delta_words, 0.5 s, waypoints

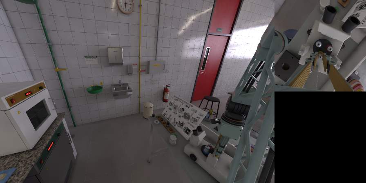R 530 580 419, 0 100 0, 65 1 76, 23. Base. Camera 713, 0 37 93, 100 0 0

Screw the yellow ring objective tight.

R right 1 up 1 away 1 cw 47 close 8 B500500500
